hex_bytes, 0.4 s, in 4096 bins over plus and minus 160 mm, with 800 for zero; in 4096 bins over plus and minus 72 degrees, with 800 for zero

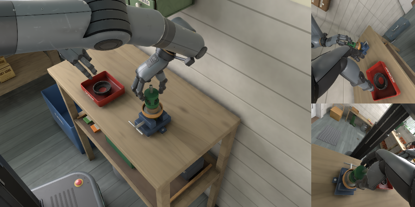R -42 630 643, 0 100 0, -94 0 -34, 49, tips 17 14 124, 26 79 124, 6 79 125, -13 40 66. L -295 619 772, 21 94 26, -76 -1 65, 86, tips 17 5 124, 28 -98 125, 6 -98 124, -13 -40 66. Base. Camera 788, -3 73 69, 100 4 0

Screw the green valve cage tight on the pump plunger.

8007FD8038007FA9F4B3D80C8C37DB7F47AA7F48007AA7E18018007DF800800800800800800185800800800800800800800800800800800800800800800
